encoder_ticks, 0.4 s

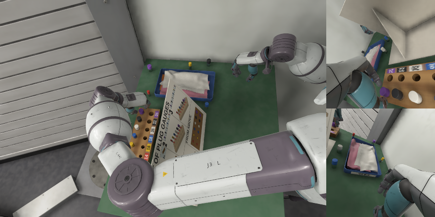R joints 8 23 -27 137 1 -92 30, 443 -101 88, 0 -1 -100, 100 9 0, 36, tips 21 29 154, 30 86 154, 6 86 154. L joints 74 55 -83 73 123 -65 -109, 692 353 62, 21 -10 -97, 29 96 -3, 18, tips 21 -31 153, 23 -85 155, 9 -54 93. Torso joints 555. Base. Camera 122 564 945, 47 -27 -84, -68 -72 -14
2138,2304,1744,3612,2061,1000,2390,36,21,29,154,30,86,154,6,86,154,2892,2673,1106,2882,3447,1312,810,18,21,-31,153,23,-85,155,9,-54,93,555,0,0,2048

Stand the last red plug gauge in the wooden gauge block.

2138,2304,1744,3612,2061,1000,2390,36,22,29,153,30,86,155,6,86,155,2903,2683,1114,2898,3442,1299,829,18,21,-31,153,23,-84,155,9,-54,93,555,0,0,2048
